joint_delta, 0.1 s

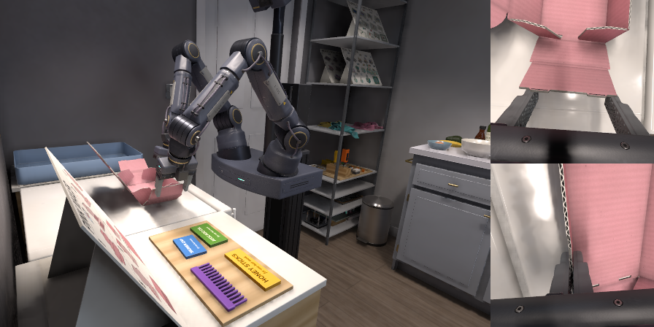R joints -16 37 -2 122 -66 25 -12, 428 -121 887, 26 -2 -96, 96 -6 26, 3. L joints -23 46 -32 92 35 54 -117, 506 111 931, -3 -43 -90, -100 5 0, 82. Torso joints 545. Base. Camera 905 921 1271, -63 -73 -27, -77 64 5

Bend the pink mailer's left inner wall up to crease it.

R503505501496501500497497 L428491477495467504578500 B500500500
